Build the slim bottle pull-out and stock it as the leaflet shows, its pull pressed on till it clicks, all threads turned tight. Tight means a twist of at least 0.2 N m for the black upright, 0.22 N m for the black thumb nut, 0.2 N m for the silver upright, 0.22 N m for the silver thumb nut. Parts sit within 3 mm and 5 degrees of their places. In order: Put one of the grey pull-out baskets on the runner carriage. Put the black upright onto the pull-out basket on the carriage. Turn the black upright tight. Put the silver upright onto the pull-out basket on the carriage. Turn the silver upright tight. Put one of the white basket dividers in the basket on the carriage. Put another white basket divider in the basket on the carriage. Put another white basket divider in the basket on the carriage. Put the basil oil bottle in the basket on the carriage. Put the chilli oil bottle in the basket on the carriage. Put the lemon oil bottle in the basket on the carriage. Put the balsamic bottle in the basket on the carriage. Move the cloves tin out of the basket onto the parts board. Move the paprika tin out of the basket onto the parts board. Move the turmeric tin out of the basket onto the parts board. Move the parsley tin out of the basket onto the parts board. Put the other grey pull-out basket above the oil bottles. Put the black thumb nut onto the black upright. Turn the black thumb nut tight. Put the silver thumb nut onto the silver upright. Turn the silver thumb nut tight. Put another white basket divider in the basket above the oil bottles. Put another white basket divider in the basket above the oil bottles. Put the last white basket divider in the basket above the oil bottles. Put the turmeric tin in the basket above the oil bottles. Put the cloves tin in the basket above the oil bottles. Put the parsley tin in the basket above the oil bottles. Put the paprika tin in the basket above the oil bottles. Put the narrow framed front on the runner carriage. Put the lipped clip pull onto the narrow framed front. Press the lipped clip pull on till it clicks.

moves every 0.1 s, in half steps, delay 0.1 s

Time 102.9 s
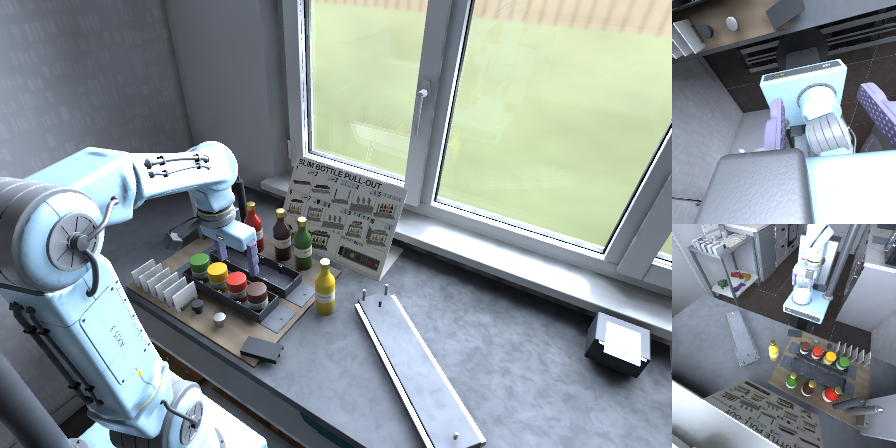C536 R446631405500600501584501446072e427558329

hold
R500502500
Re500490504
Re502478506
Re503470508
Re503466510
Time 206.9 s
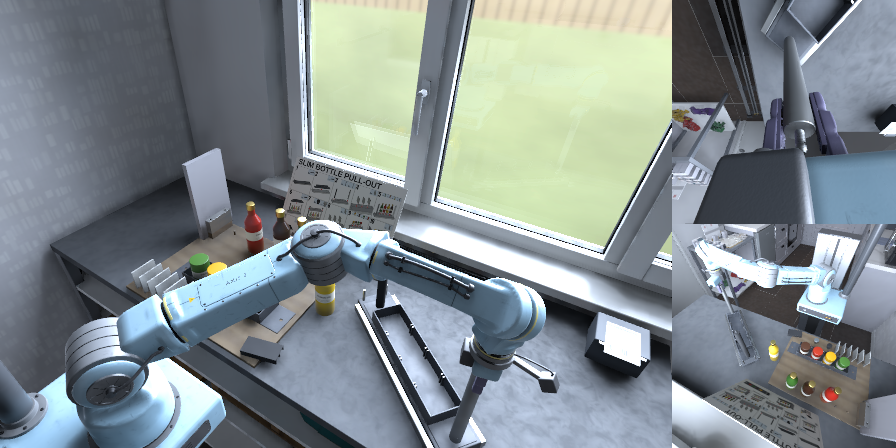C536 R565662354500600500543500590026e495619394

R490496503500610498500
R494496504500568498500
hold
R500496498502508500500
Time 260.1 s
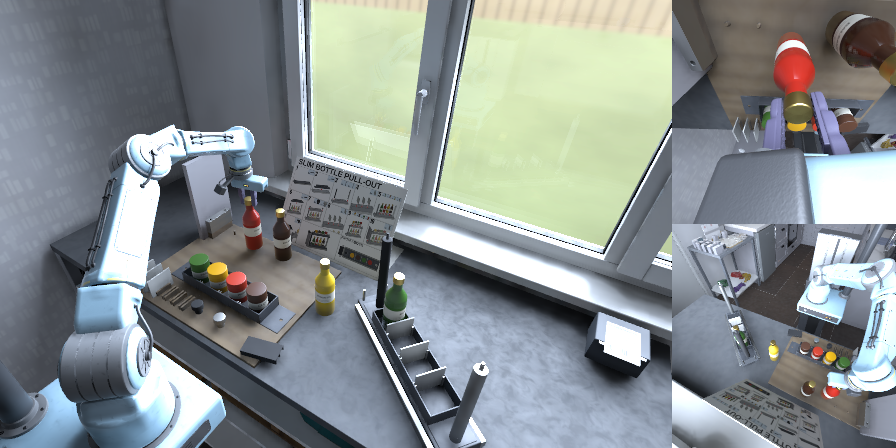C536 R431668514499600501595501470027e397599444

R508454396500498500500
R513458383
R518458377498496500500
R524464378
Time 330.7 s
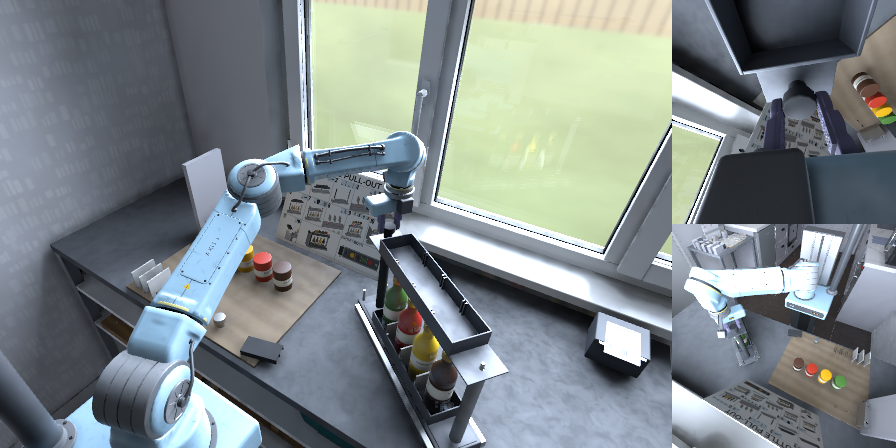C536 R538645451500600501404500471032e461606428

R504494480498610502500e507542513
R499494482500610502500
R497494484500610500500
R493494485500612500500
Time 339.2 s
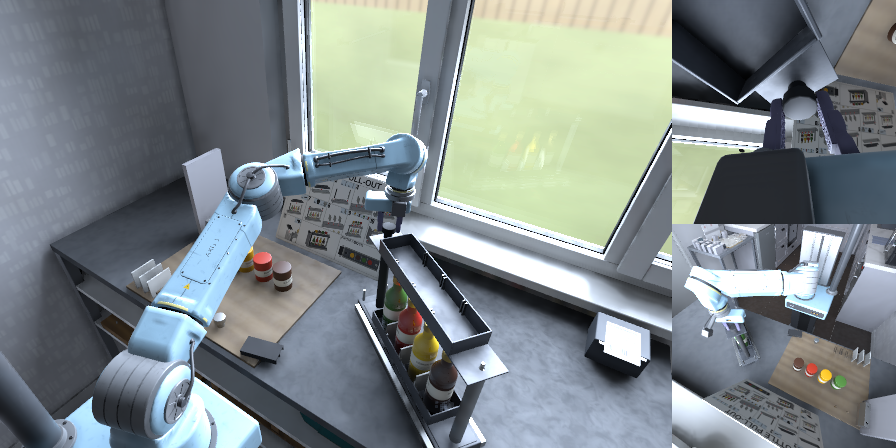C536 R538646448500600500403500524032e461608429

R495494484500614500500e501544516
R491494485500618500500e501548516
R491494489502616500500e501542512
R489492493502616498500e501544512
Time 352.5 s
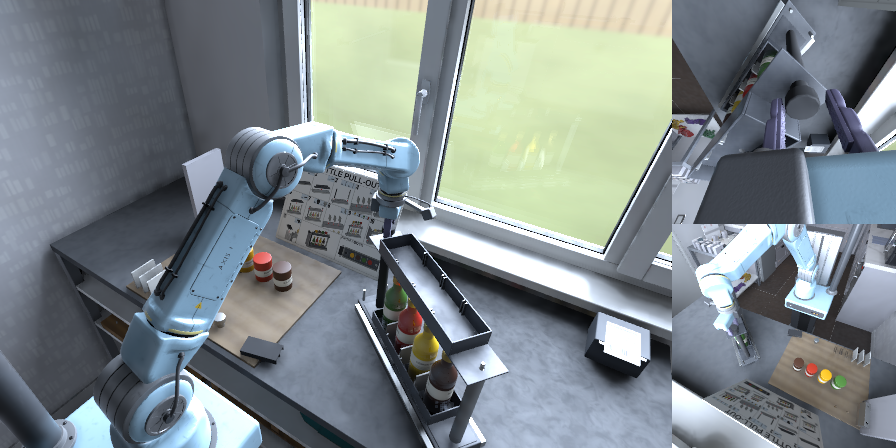C536 R534645444500600501532499595042e473572394

hold
R500502504500500500500
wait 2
R500502502500502500460
R500502502500502500460
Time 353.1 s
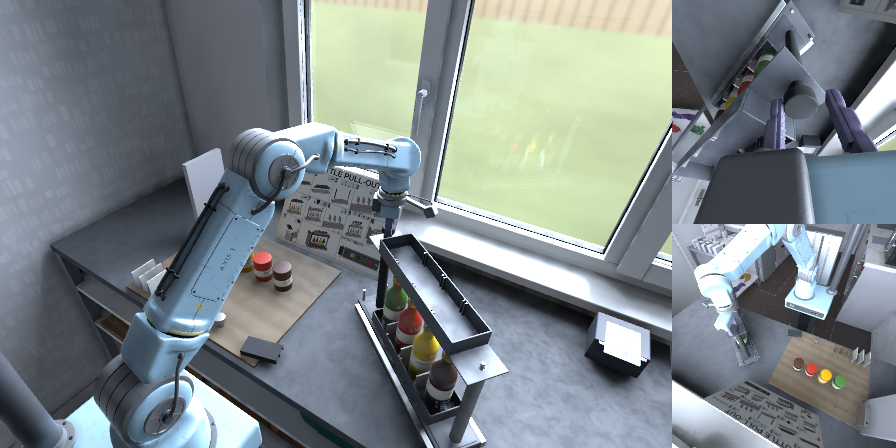C536 R534645445500600501523499597042e474573394

R500502502500500500460
hold
hold
hold
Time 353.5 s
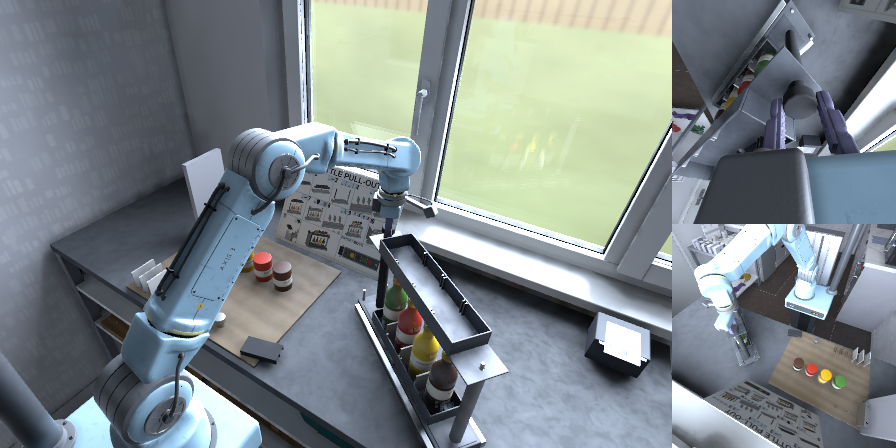C536 R534645445500600500524500597032e474573394

R498502502500512500500
R494502504500550500500
R489502507500588500500
R489502509500602500500
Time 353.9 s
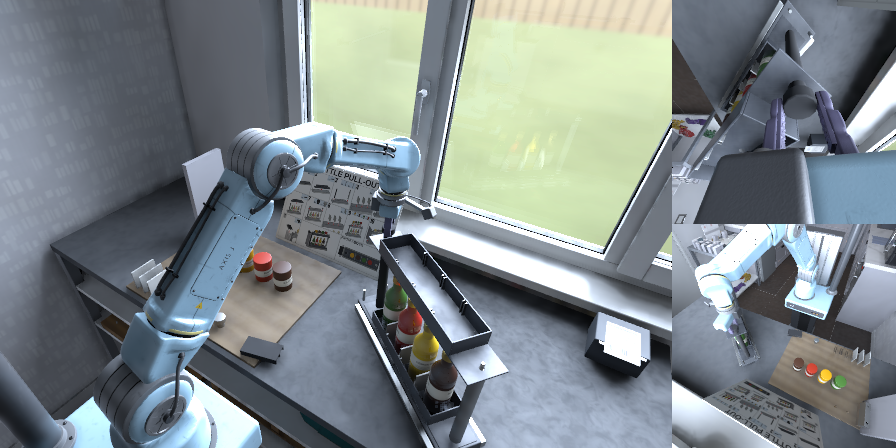C536 R534645445500600500540500592031e473573395

R491502511500606500500
R493502513500610498500e471510534
R497502516500612498500e473516538
R501502516500612498500e479520536
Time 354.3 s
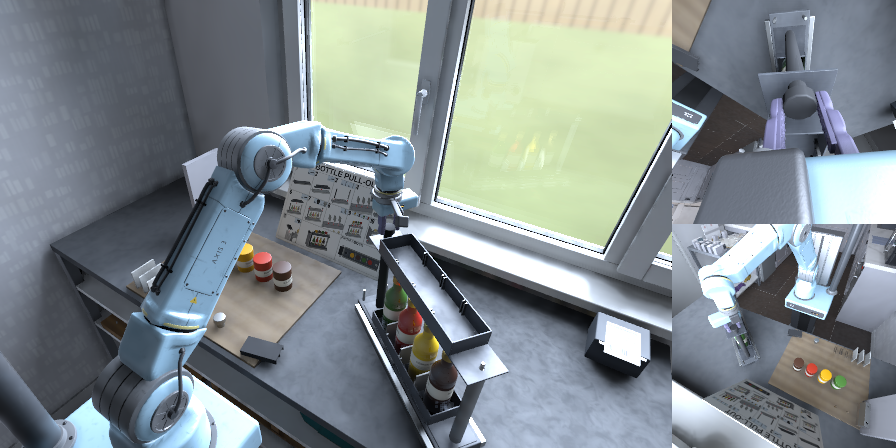C536 R531645447500600501593500536031e467574400

R505502516498612498500e481522537
R507502515498612498500e485526537
R511500513498612498500e487530535
R515500511498612498500e491534535
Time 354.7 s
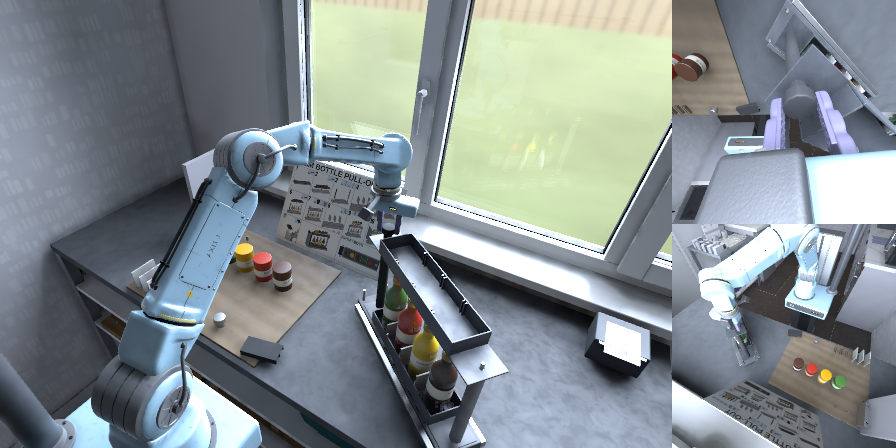C536 R531645451500600500589500454031e463578408

R517500509498612498500e493536536
R520500506498612498500
R520500502498612498500
R520500498498610498500
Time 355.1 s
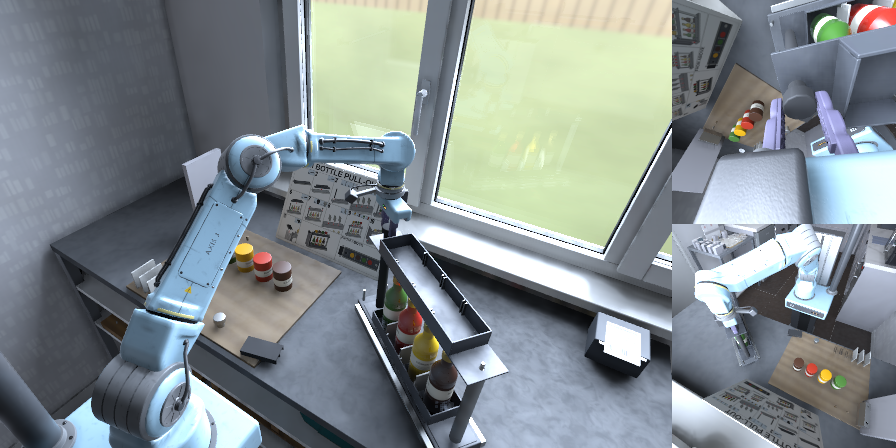C536 R533645453500600500533501406031e462586415

R521500494498612498500
R521500492496612498500e504542526
R519498487496612500500e502542524
R515498485498612500500e502538522
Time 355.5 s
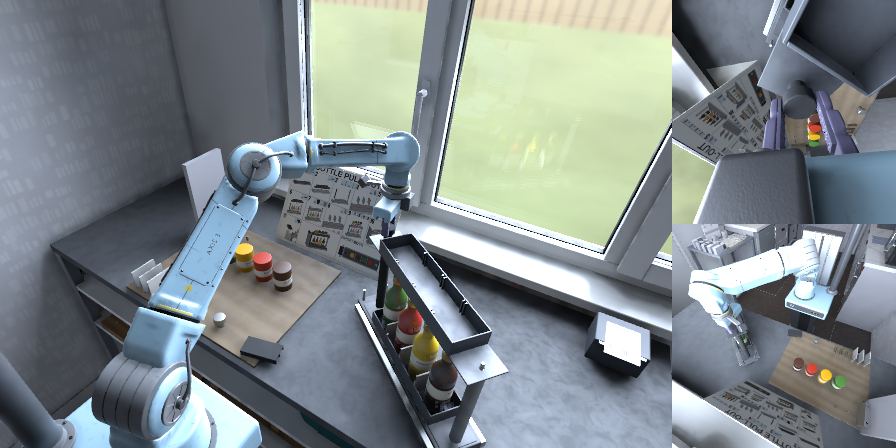C536 R537646452500600500443500418032e462593420

R513498483498612500500e502536520
R510498481498612500500e502536520
R508498481498612500500e500534520
R504496480498612500500e498536520
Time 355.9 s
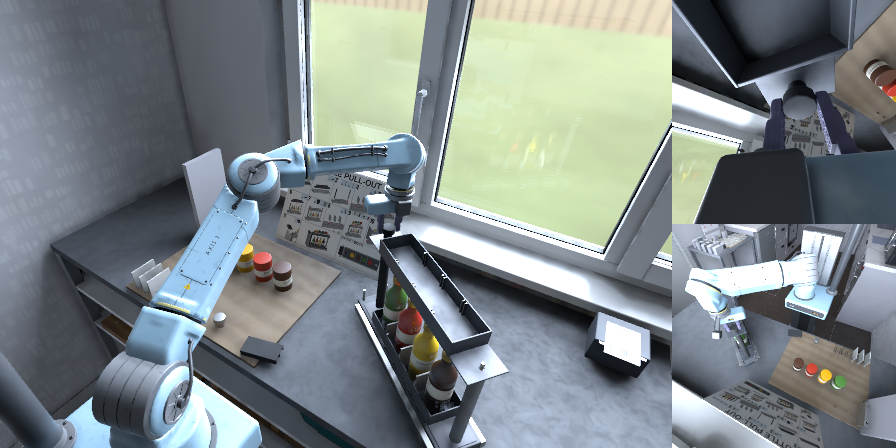C536 R538646450500600500401500489032e461601425

R500496480500614500500e496538520
R497496482500612500500e497540518
R495496486500612500500
R493496487500612500500
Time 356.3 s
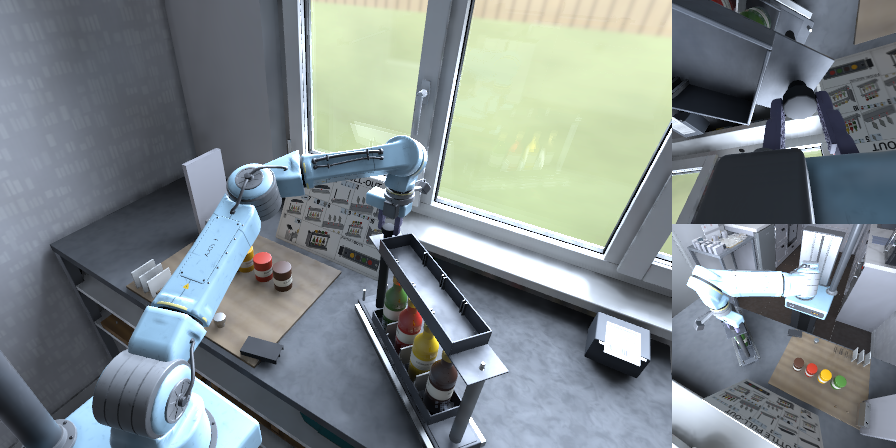C536 R537646447499600500426500567032e459609430

R491494489500612500500
R489494493500614500500
R488494497500614498500
R490494501500616498500
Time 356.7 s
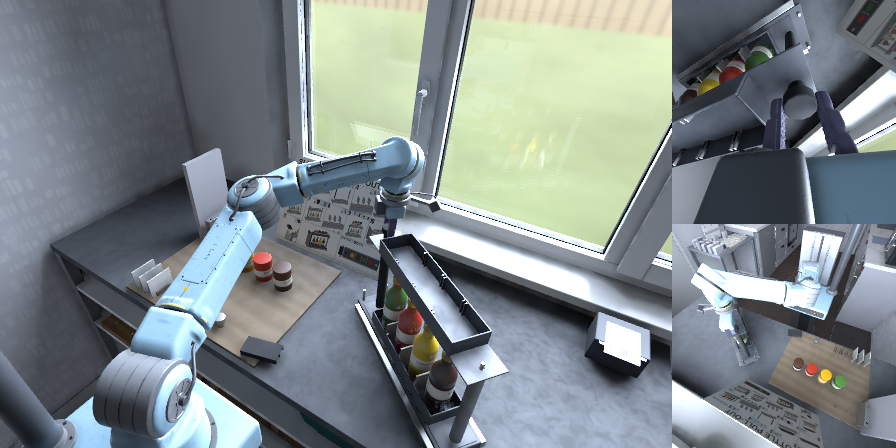C536 R535646445499600500500500600032e458618433

R490494503500612498500
R492494505500574500500
R496496506500530500500
hold
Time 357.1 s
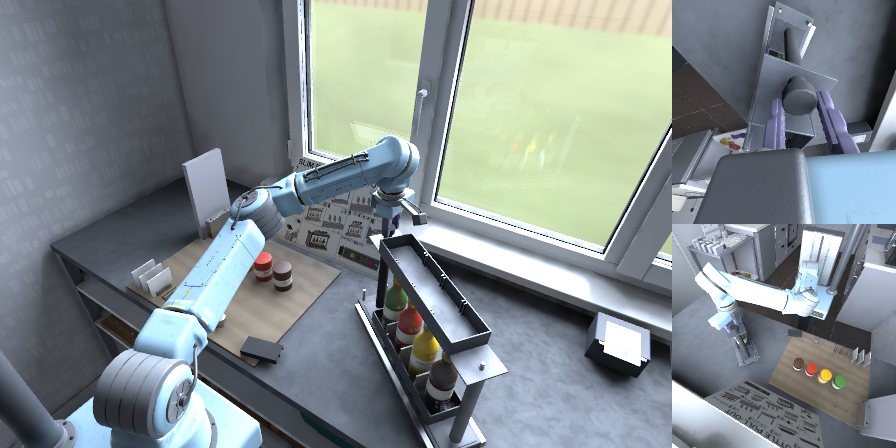C536 R533646445500600500566500575032e458627435

hold
R498496504502504500510
hold
hold
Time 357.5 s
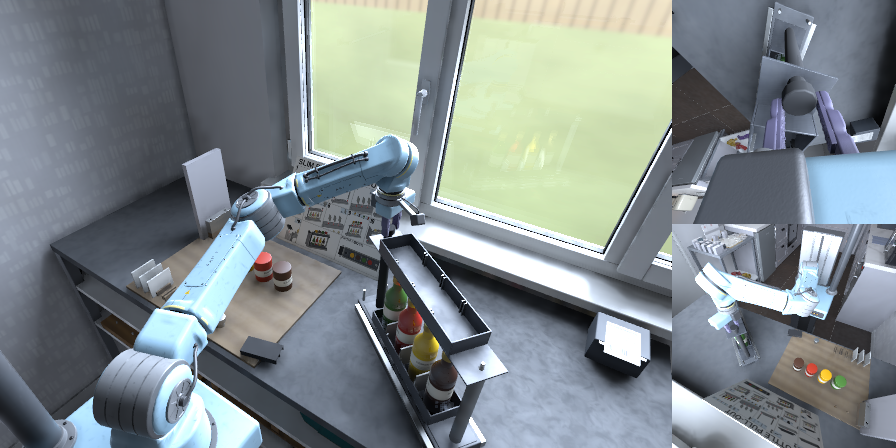C536 R532646445500600500568500574034e458627435

hold
R502500502
hold
hold
R498484500
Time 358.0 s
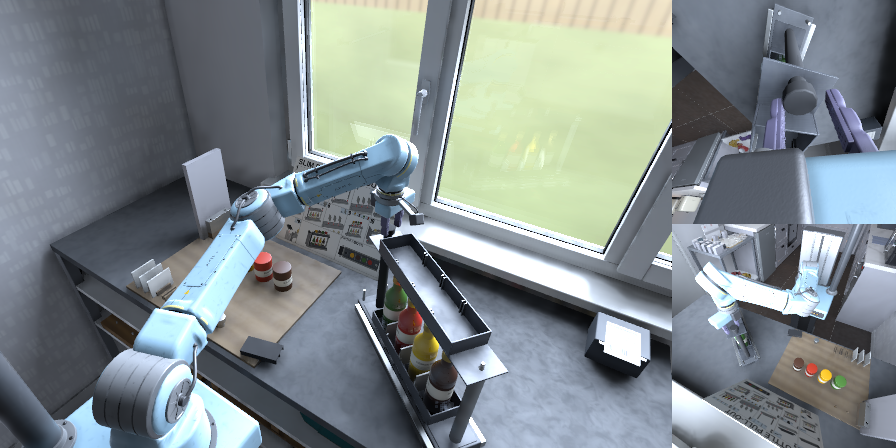C536 R532646446500600500569500573042e458627436

R490468497500494500500
R466462493500476500500
R440474493500456500500e437464509
R416512495500436500500
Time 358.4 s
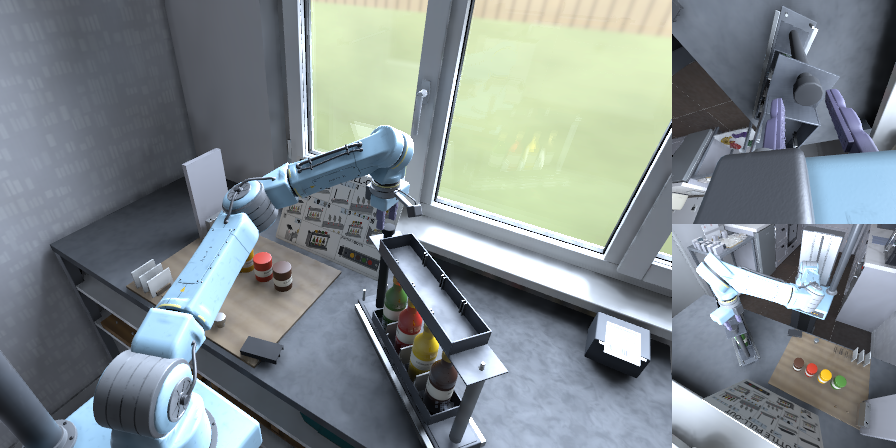C536 R527640445500600501559500581042e455621435

R402554496500422500500
R392576495500416500500
R394578494498418500500
R394576492498418500500
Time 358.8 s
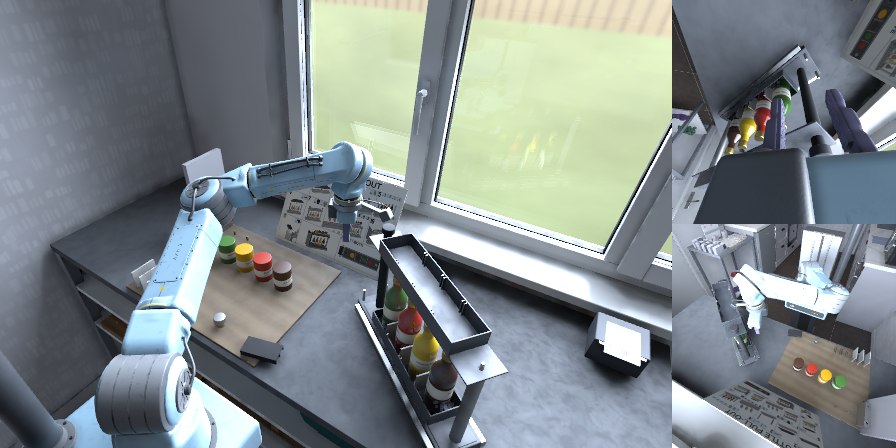C536 R505651444500600501505499600042e431621439

R394576494500416500500
R394576494500416502500
R394578494500418502500e389520479
R394576494500418500500e392526473
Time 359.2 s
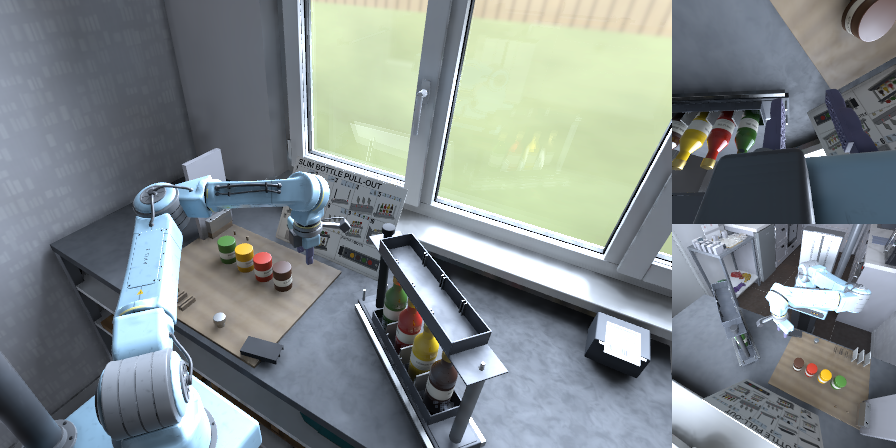C536 R482667442499600501445499583042e405625438

R394576494500416500500e392528467
R396574494500418500500e397522460
R396574494500418500500e403524454
R394574494500418500500
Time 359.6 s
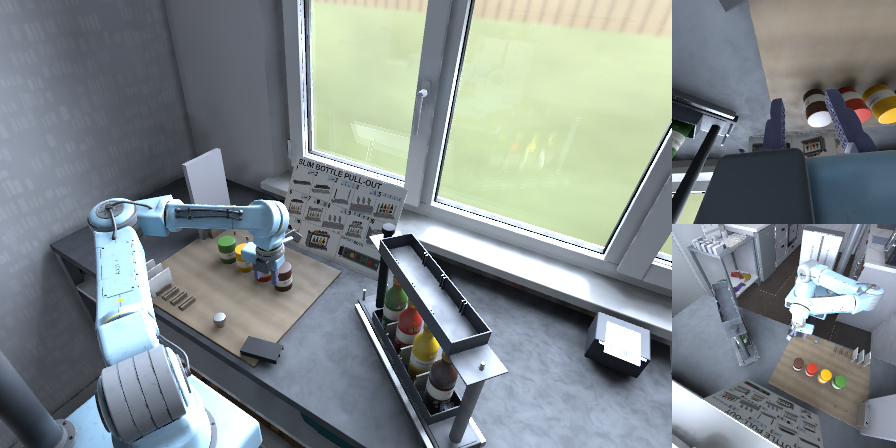C536 R459684441499600501406499534042e381631431

R396574494500420500500
R404568494500424500500
R414560493500432500500
R434548495500446502500e451526458
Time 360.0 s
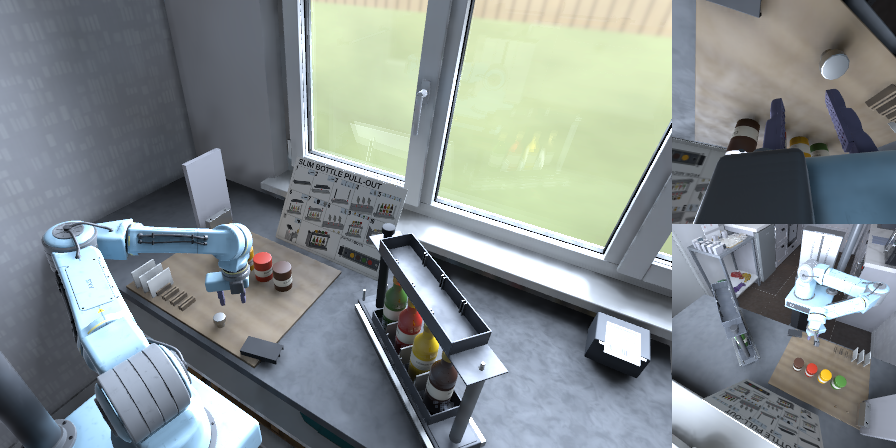C536 R437700439500600501403500475042e361637418

R456530498500464502500
R478516500500482500500
hold
R500500500
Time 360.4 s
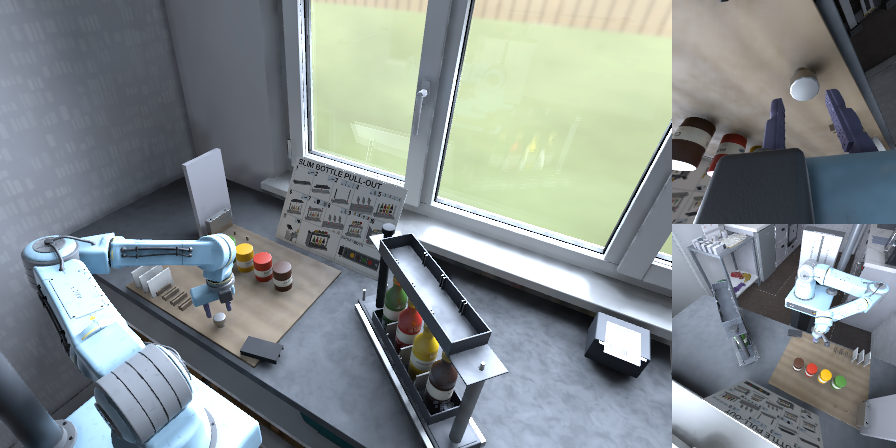C536 R428706439499600501412500453042e353642411

hold
hold
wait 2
R500500500500500500504
hold
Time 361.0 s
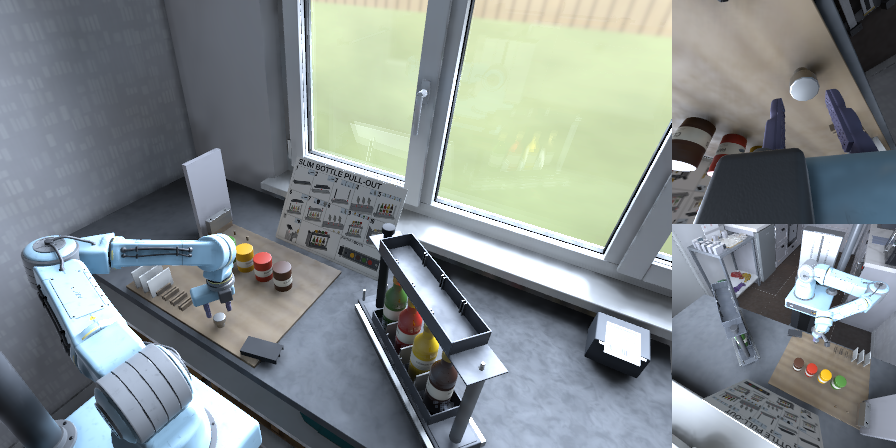C536 R428706439499600501412500453042e353642411

R500508500
R500522500
R498528500
R496526498
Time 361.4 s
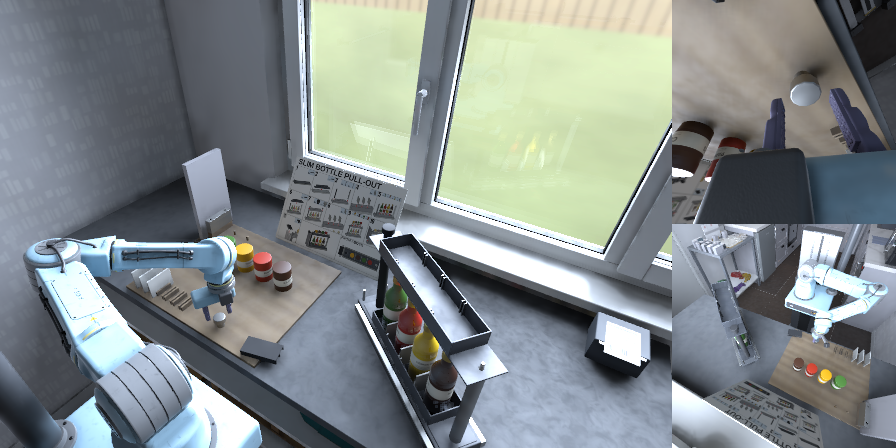C536 R428709439499600501412500453046e353643411

R496520498
R494514498
R494508498
hold
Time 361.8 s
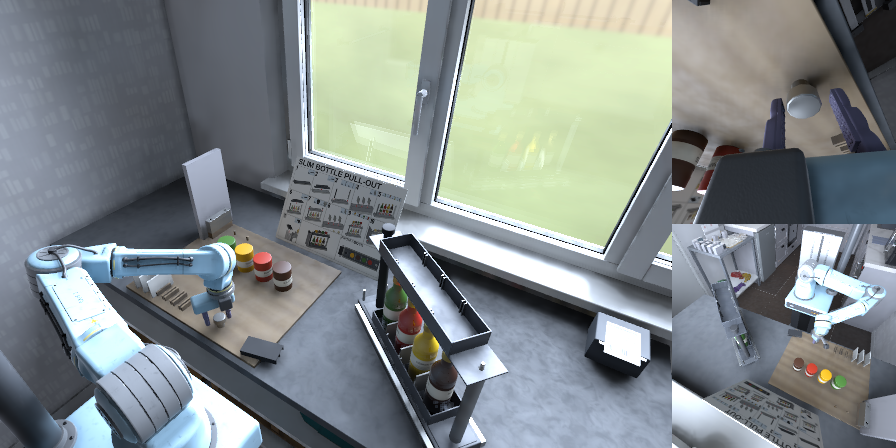C536 R427713438499600501412500453046e352647410

hold
hold
R500500500500500500460
R500500500500500500460
R500500500500500500460
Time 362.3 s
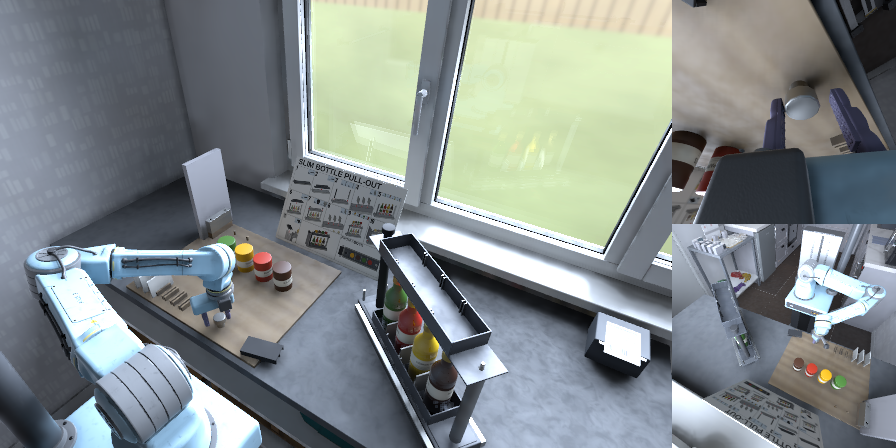C536 R427714438499600501412500453045e352648410

R500500500500500500463
hold
hold
hold
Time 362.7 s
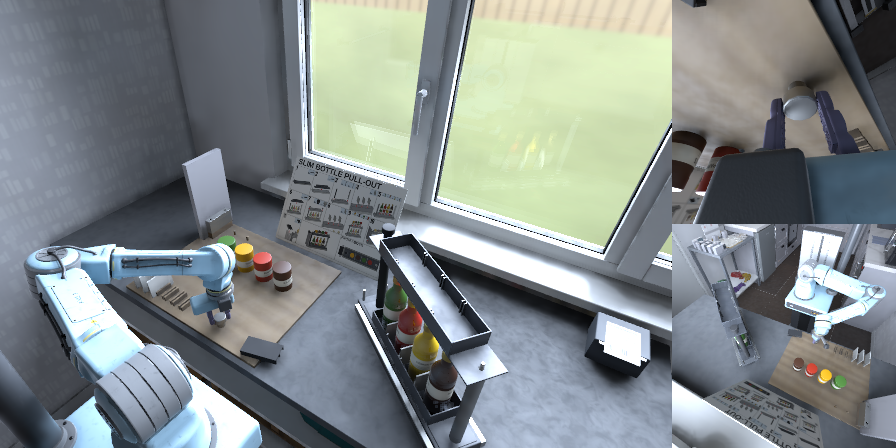C536 R427714438499600501412500453032e352648410

hold
R500490500
R502472500
R509450493500494500500
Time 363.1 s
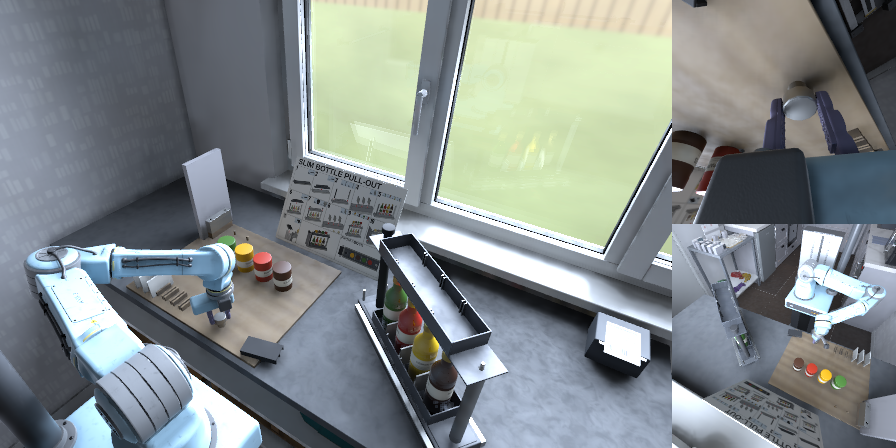C536 R427713438499600501412500453032e352647410

R521432484500484500500
R547424470498468500500e534410523
R572430454498448500500e563402537
R589438443500436500500e583396543
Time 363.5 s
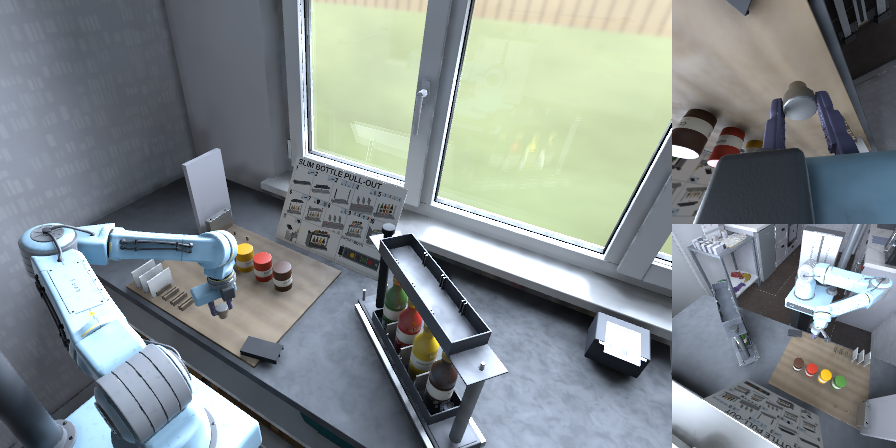C536 R432699434499600501419500442032e356632413

R597442438500432500500e599392540
R597442438498430500500e610392531
R597442440498430500500e615394519
R597442440500430500500e620394506
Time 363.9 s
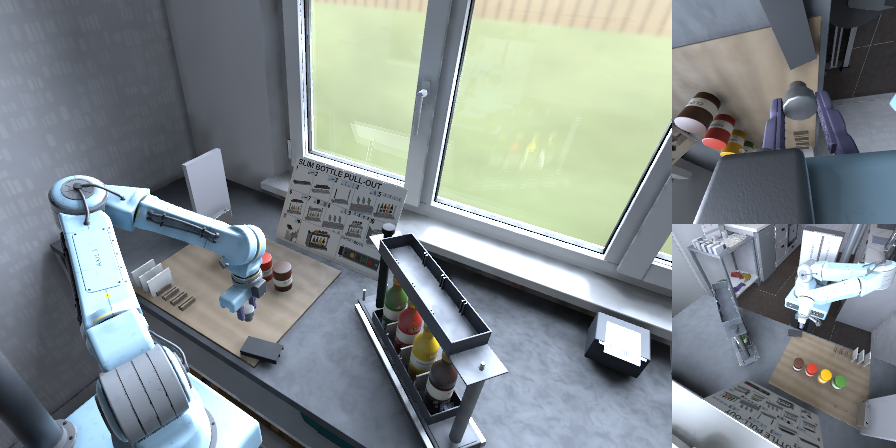C536 R453686422499600501457500410032e377608421

R597444440500432500500e619400490
R597444440500432500500e620404476
R597442440500430498500e618406459
R599442440500430498500e611414447
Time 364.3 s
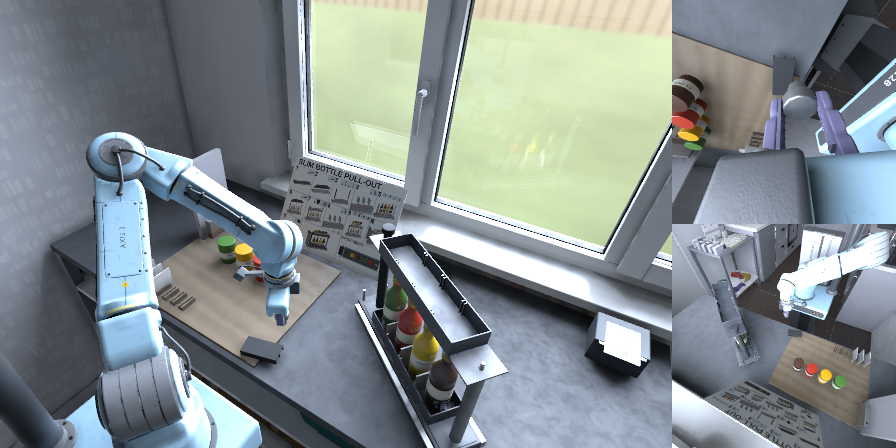C536 R475673408499600501508501400032e404585419

R597442442500432498500e605424438
R599442442500430500500e602430432
R599442440500430500500e596442427
R599442440500432498500e588452425
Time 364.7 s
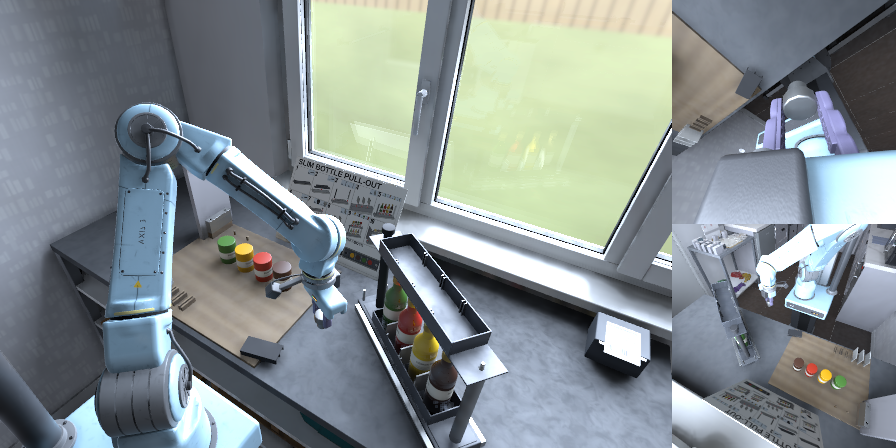C536 R494661396499600500552501414032e428567406

R599442442500430498500e582462426
R597442442500432498500e578472432
R597442442502432498500e575482438
R597442440502432500500e575492444
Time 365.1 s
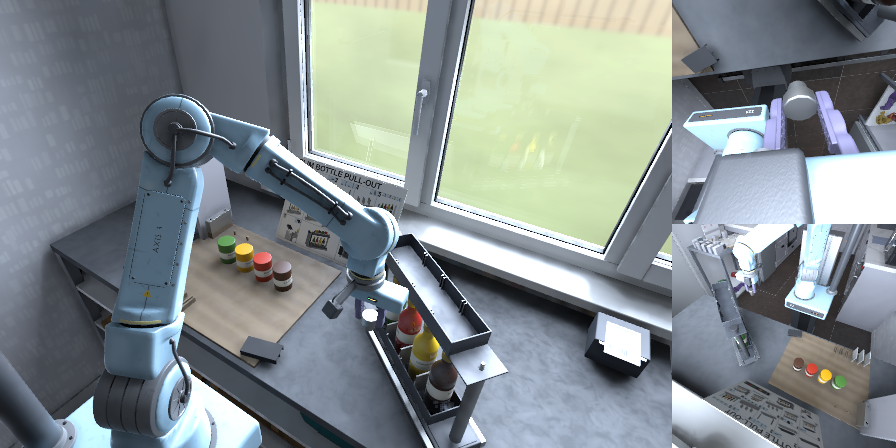C536 R518647381500600500591500458032e446558390

R597446442500434500500e572500450
R597454442500434498500e574508456
R593466441500434498500e577516460
R593480443500434500500e581524462
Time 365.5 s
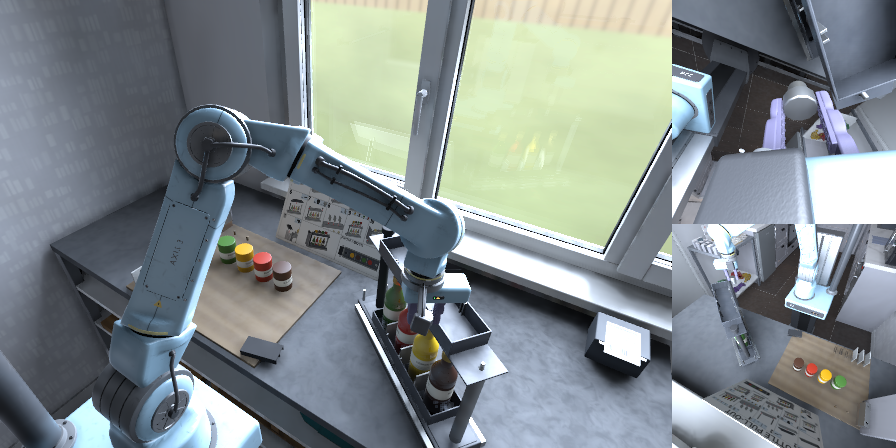C536 R540635368500600500600500508032e463558378

R591502445500436500500e585532465
R582522448500442498500
R557534462502460498500
R530534480502478500500e534514475
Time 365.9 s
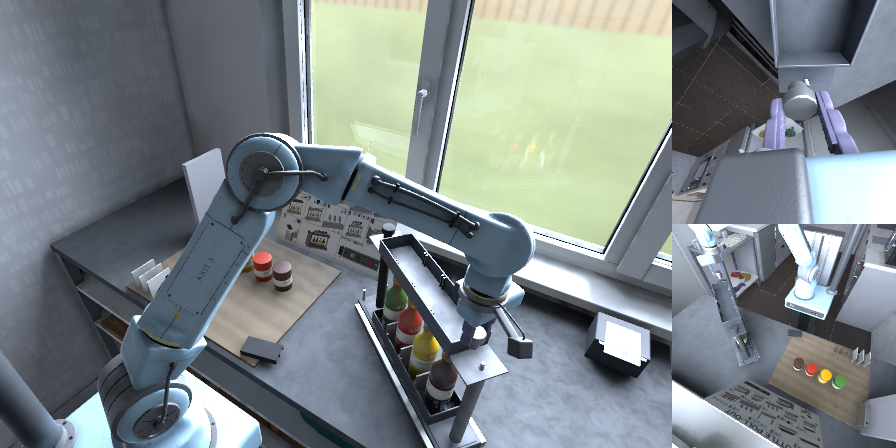C536 R559635356500600500584500554032e481565370

R510522495e513504483
hold
hold
hold
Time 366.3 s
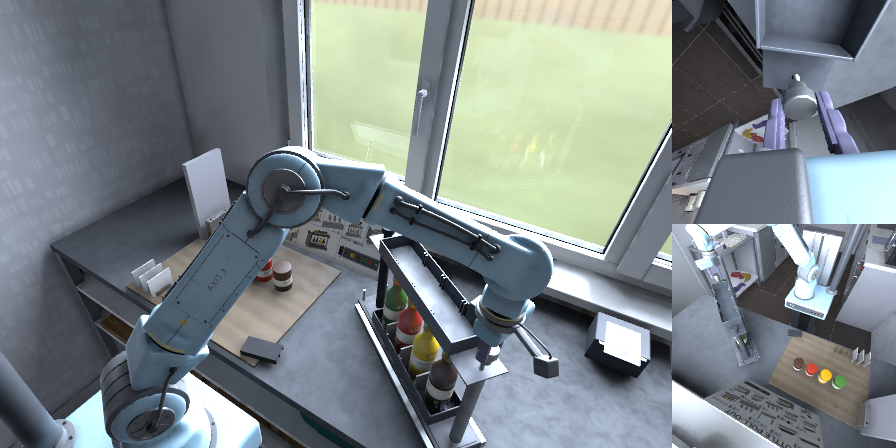C536 R563640353500600500579499562032e485567367

hold
hold
hold
R500506500500500496500
R500512502500500494500e494494494
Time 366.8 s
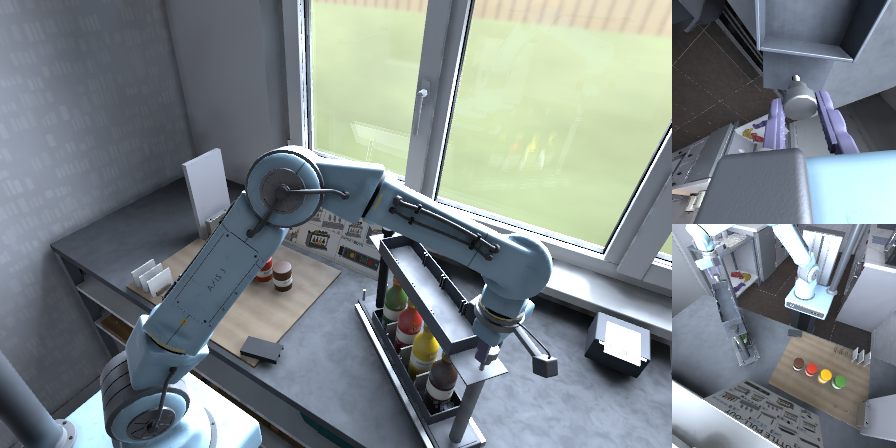C536 R563640353501600500579499561032e485567367

R500514502e497496490
R500514498e501498490
R502516498e503500490
R500516500e503500492
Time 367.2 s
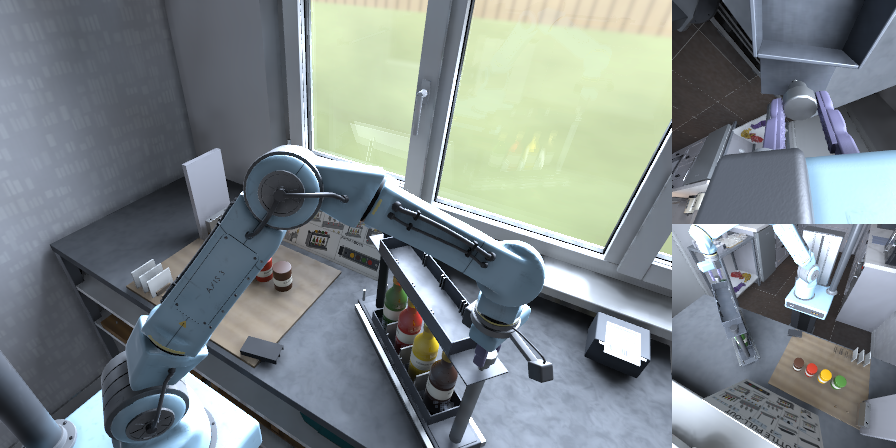C536 R563643353503600501579497561032e485566365

R500510500e500500496
Re500498498
hold
hold
